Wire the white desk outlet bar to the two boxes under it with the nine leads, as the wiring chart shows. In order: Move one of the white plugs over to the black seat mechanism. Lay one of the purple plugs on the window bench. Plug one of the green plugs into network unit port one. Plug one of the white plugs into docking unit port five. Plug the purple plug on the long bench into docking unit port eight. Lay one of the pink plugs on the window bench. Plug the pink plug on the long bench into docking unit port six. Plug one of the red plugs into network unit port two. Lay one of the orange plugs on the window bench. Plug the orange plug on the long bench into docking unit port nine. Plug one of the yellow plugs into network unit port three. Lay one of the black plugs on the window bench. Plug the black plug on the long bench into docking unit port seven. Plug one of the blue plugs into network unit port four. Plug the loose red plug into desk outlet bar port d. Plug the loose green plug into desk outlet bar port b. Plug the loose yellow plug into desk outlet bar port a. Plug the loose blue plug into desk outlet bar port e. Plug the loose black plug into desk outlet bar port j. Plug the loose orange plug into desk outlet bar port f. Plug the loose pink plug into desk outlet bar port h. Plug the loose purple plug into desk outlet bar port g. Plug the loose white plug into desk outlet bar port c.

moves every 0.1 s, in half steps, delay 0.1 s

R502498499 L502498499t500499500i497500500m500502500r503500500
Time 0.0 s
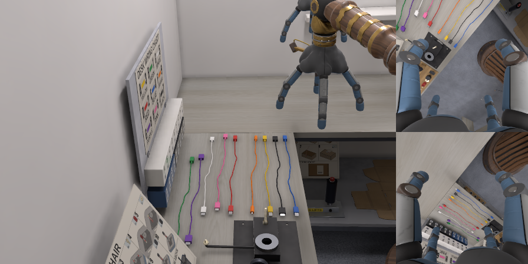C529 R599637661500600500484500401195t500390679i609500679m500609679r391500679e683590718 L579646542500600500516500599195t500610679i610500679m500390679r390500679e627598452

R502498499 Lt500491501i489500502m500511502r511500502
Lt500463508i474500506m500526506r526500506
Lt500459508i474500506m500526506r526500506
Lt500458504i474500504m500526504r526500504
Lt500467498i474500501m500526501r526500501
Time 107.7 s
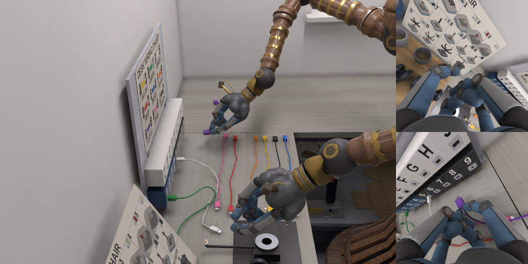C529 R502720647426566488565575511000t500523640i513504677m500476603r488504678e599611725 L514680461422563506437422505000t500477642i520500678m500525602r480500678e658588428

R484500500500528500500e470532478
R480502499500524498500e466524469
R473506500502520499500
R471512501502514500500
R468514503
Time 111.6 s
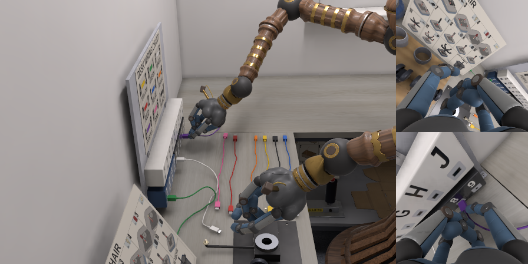C529 R479723649425566503566575494000t500524640i513513676m500476601r487513676e588621715 L515680461422563506437422505000t500477640i520500678m500525603r480500678e658589428

R488502505
R497506503
R503508503
R508506502
R504504501
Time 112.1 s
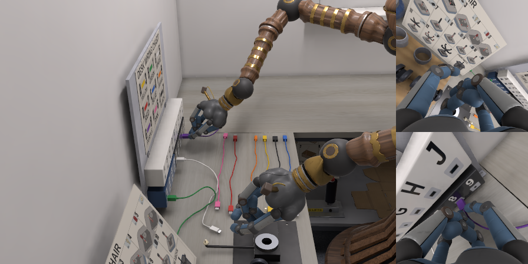C529 R480725649425566503565575494000t500524640i513506677m500476602r487507677e588622716 L514681461422563506437422505000t500477641i520500678m500525602r480500678e658589428

hold
hold
hold
Ri502500498r497500498
Ri511500500r489500500
hold
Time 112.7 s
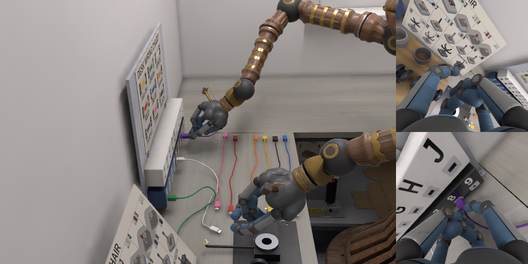C529 R480725649424565503565576494000t500524640i515506675m500476602r485506675e588623716 L514680461422563506437422505000t500477641i520500678m500525602r480500678e658589428

Ri512500501r489500501
R504498501i501498502r500498502
Ri496496502r504496502
Ri492496501r506496501
Ri495497501r505497500
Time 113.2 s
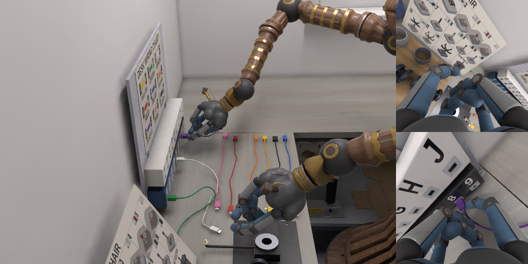C529 R480725649424565503565576494000t500524641i519502678m500475601r481502679e588623716 L515680461422563506437422505000t500477640i520500678m500525602r480500678e658588429

hold
Ri498498500r502498500
Ri497498500r503497500
Ri496497500r504497500
R504496501i496497499r505497499
R512480501i495498498r505497498e501480496
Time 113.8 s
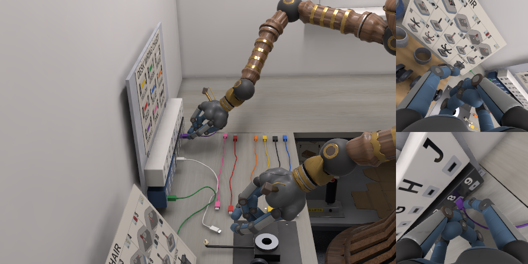C529 R481725649424565503565576494000t500524640i518500680m500475601r482500680e588622716 L515680461422563506437422505000t500477641i520500678m500525602r480500678e658588429

R523464499i495499496r505498496
R546454499500502500500i498501497r501501498
R564452497500506500500i502502500r497502500
R558464500500508500500i504501502r496502502
R529484501500506498500
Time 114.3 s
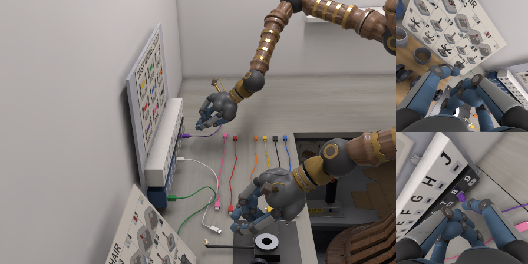C529 R493714648424565506565576492000t500524640i516500678m500476602r484499678e593613719 L515680461422563506437422505000t500477640i520500678m500525602r480500678e658588429

hold
hold
hold
hold
R523488499500508500500
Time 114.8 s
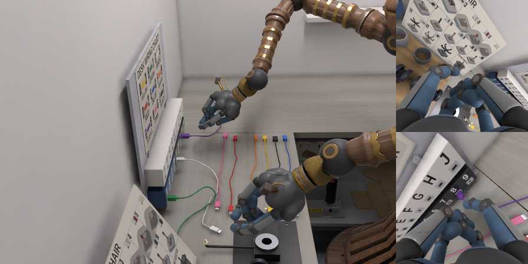C529 R493714648425566507565575492000t500524640i517500678m500475601r483500679e593612718 L514680461422563506437422505000t500477641i520500678m500525602r480500678e658588429

R541480500500516500500
R539486499500526498500
R526494502500534498500
R518500502500538498500
R516502504500538498500
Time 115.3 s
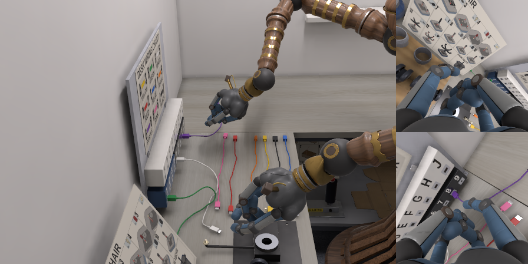C529 R501711649430566525562575475000t500524640i517500678m500476601r483500679e589612713 L515680461422563506437422505000t500477640i520500678m500525602r480500678e658588429

R514502503500538498500
R514502503499540498500e465514450
R514502503499540498500e467514451
R514502503500538498500e470520456
R513502505500538498500e473526460
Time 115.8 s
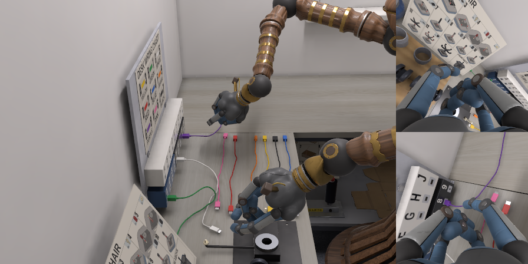C529 R505713651444568547550573454000t500524640i517500678m500475601r483500679e581616703 L514680461422563506437422505000t500477641i520500678m500525602r480500678e658588429

R513500507500540498500
R513502505499540498500
R513502505499538498500
R513502507499538498500
R511502507499538498500e482518465
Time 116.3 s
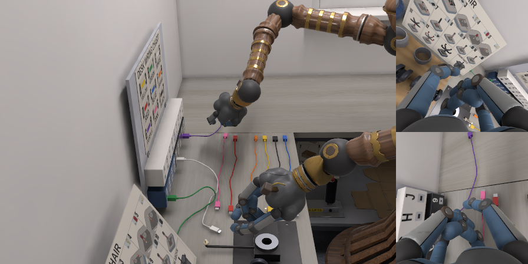C529 R509713653466570563532571438000t500524640i517500678m500476601r483500679e575623695 L514680461422563506437422505000t500477640i520500678m500525602r480500678e658588429

R511502507500538498500e483496459
R513500507500538498500e484486455
R511500507498536500500e486482455
R510502509498536500500e488494464 Lm500500511
R512506509498538500500e489510470
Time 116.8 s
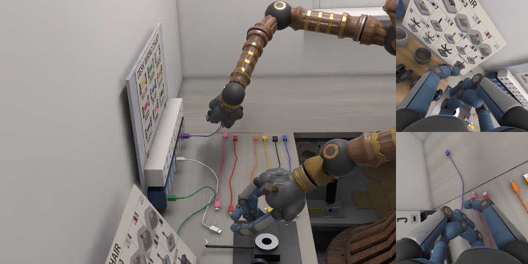C529 R512714654490571570509570430000t500524640i517500678m500475601r483500679e572621685 L515680461422563506437422505000t500477640i520500678m500525602r480500678e658588428

R512518509498536500500e489514470
R509540506498528500500e489520470
R507558506498518500500e488534474
R505554503498510500500 Lm500501510
R503536503
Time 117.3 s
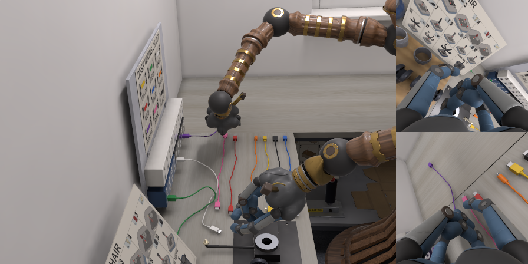C529 R514725656507572569493570428000t500524640i517500678m500476601r483500679e569627679 L514681461422563506437422505000t500477641i520500678m500525602r480500678e658588429

R502516500
R502504500
hold
hold
hold
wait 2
